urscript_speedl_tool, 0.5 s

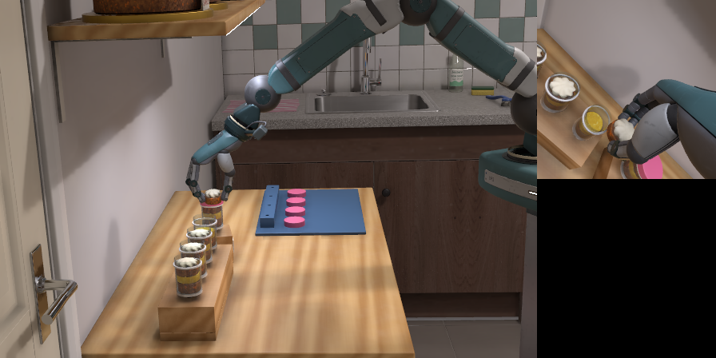R -133 464 1594, 0 100 0, -100 0 -2, 30, tips 15 24 124, 21 68 125, 4 68 125. Base. Camera 643, -1 26 96, 100 3 0

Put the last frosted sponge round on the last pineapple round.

speedl(in_tool([0.056, 0.033, 0.013, 0.01, 0.00, -0.07]), a=5)
rq_move(215)
set_thumb([0.000, -0.003, 0.000])
set_index([0.000, 0.000, 0.000])
set_middle([0.000, 0.000, 0.000])
set_base([0.000, 0.000, 0.000])
